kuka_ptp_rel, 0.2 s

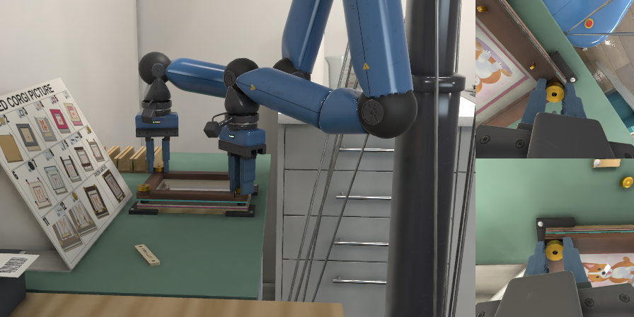R joints -20 8 94 0 -102 100, 460 -78 56, -1 0 -100, -99 -17 1, 23. L joints -37 -21 123 0 -102 -100, 258 79 57, 0 0 -100, -68 74 0, 24. Torso joints 739. Base. Camera 177 1348 418, 7 -97 -23, -100 -7 0

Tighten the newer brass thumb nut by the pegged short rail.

R: PTP_REL {A1 -0.06, A2 0.02, A3 -0.04, A4 0.12, A5 0.09, A6 23.50}
R: GRIP(13.0)
L: PTP_REL {A1 0.06, A2 -0.02, A3 0.00, A4 0.06, A5 0.02, A6 -22.94}
L: GRIP(12.6)
